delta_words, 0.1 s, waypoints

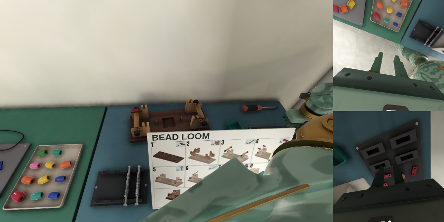R 504 529 322, 0 100 0, 100 0 -8, 24. L -422 300 25, 3 100 -6, 98 -2 18, 32. Base. Head -31 50. Camera 610, 0 77 64, 100 0 0

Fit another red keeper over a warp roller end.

R left 1 tipaway 0 open 1 L right 0 B500497412 E495495
